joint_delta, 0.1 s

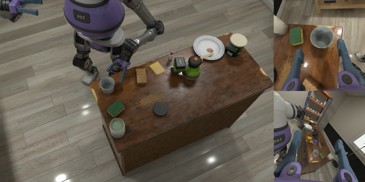R joints 65 20 -24 93 -53 85 -51, 425 -55 522, -40 91 -11, 87 41 26, 100. L joints -14 34 12 130 -133 73 -9, 423 333 116, 61 -27 -74, -40 -92 0, 100. Torso joints 282. Camera 1164 724 1414, -46 -15 -87, -35 93 2

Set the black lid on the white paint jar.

L507531556477536530516500
